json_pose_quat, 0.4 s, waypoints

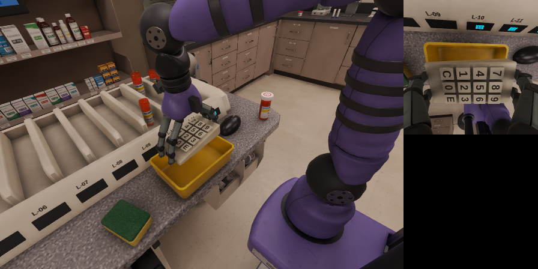R 365 170 1119, 0 -11 -99, 5 -99 11, 126, tips 18 -82 141, 18 81 141, -18 81 141, -18 -82 141. Camera 73 392 1430, 57 -51 -64, -70 -71 -6
{"arm": {"position": [0.365, 0.170, 1.119], "rotation": [0.053, 0.998, 0.026, 0.000], "gripper": 0.126, "thumb": [0.018, -0.082, 0.141], "index": [0.018, 0.081, 0.141], "middle": [-0.018, 0.081, 0.141], "ring": [-0.018, -0.082, 0.141]}}

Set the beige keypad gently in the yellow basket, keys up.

{"arm": {"position": [0.366, 0.171, 1.109], "rotation": [0.052, 0.999, 0.008, 0.002], "thumb": [0.018, -0.065, 0.147], "index": [0.018, 0.058, 0.149], "middle": [-0.018, 0.059, 0.149], "ring": [-0.018, -0.057, 0.149]}}
